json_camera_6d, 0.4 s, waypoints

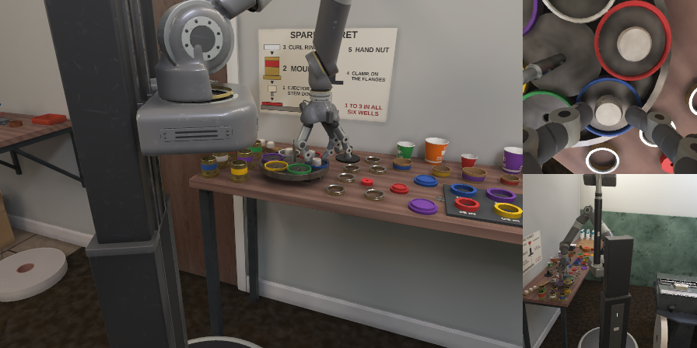R 175 -57 1124, 1 92 39, 92 -17 35, 33, tips 0 -30 176, 30 99 175, 0 26 178, -30 95 176. Base. Camera 458, -1 -92 -39
{"arm": {"position": [0.175, -0.057, 1.124], "rotation": [-0.391, -0.359, 0.848, 0.920, -0.166, 0.354], "gripper": 0.033, "thumb": [0.000, -0.030, 0.176], "index": [0.030, 0.099, 0.175], "middle": [0.000, 0.026, 0.178], "ring": [-0.030, 0.095, 0.176]}, "base": [0.000, 0.000, 0.000]}

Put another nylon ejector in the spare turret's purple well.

{"arm": {"position": [0.175, -0.067, 1.120], "rotation": [-0.391, -0.359, 0.847, 0.920, -0.166, 0.355], "gripper": 0.051, "thumb": [0.000, -0.038, 0.176], "index": [0.030, 0.123, 0.159], "middle": [0.000, 0.036, 0.178], "ring": [-0.030, 0.123, 0.159]}, "base": [0.000, 0.000, 0.000]}
